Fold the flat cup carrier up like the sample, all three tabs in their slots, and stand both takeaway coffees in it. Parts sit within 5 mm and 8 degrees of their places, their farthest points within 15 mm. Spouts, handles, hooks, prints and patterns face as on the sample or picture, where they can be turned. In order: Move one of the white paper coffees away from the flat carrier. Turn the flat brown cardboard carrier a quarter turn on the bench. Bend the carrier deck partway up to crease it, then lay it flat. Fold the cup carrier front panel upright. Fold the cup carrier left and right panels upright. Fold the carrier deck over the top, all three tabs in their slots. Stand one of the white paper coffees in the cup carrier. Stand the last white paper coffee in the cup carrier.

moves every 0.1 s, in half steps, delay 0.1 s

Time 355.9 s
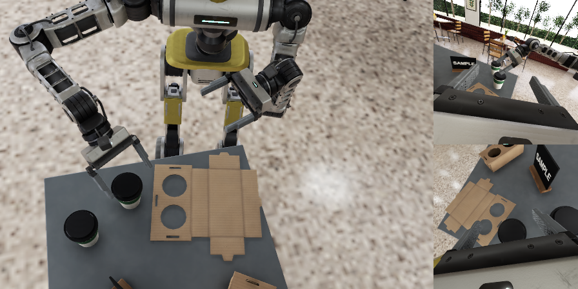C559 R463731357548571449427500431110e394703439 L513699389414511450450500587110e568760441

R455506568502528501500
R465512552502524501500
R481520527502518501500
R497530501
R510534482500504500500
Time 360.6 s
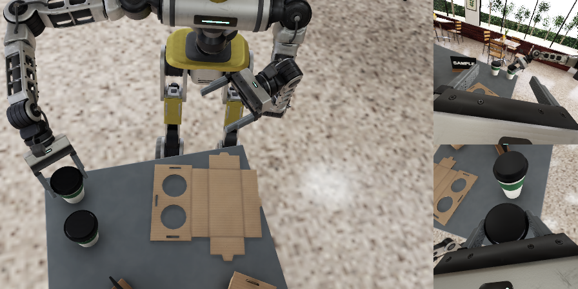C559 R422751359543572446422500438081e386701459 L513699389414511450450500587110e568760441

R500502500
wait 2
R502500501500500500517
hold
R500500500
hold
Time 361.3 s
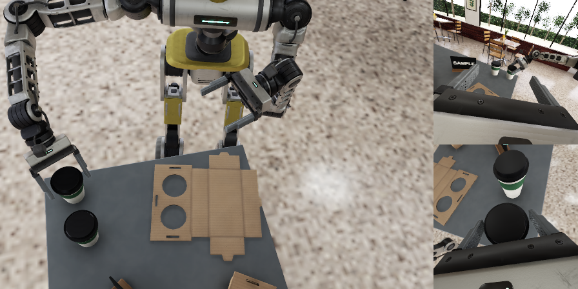C559 R422751359543572446422500438098e386701459 L513699389414511450450500587110e568760441

hold
R496492507
R489484513
R481470521
R476458530
R472448535
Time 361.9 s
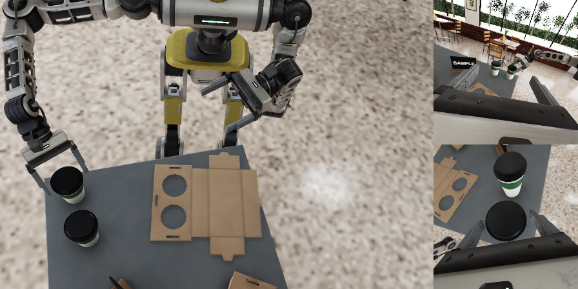C559 R420748361543572446422500438098e386699462 L513699389414511450450500587110e568760441

R471440537
R475434534
R478432529
R483442520
R488460513
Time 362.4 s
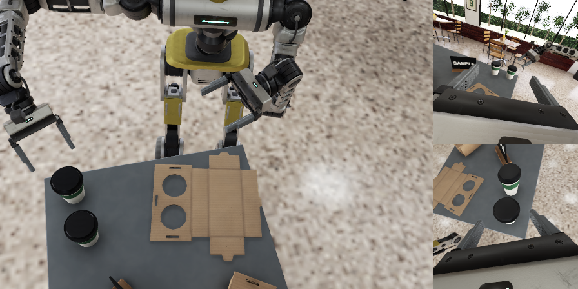C559 R413731371543572446422500438098e384692473 L513699389414511450450500587110e568760441

R494482506
hold
hold
R501500498
hold
R506500495500498500500
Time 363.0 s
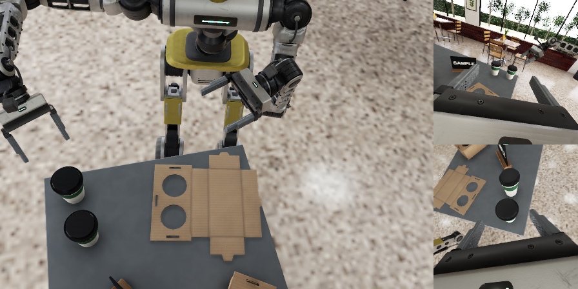C559 R411726372543572446422500438098e384691474 L513699389414511450450500587110e568760441

R514504488501496498500
R529510476501494498500
R544514461501492498500
R559514452501492498500
R576512445501490498500e511524426
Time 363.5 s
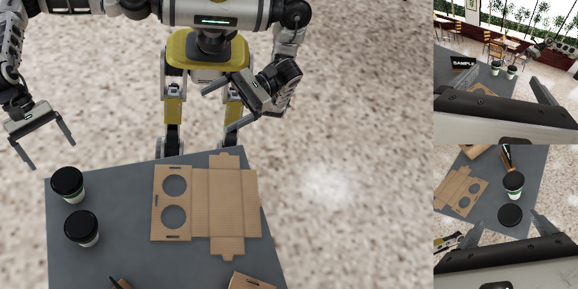C559 R417728367546572448425501434098e385694467 L513699389414511450450500587110e567760441

R590512441499486497500e520524418
R601510440499486497500
R608510444501486498500
R613504448498486499500
R611502455497486501500
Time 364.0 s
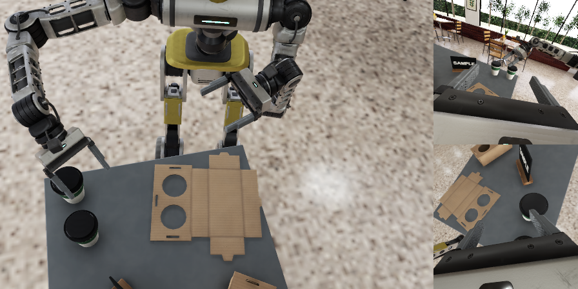C559 R442731352554571454433503425098e391702445 L513699389414511450450500587110e567760441

R604498464497488501500
R591496472497490501500
R576496480497490501500
R554496488
R531498495500496500500
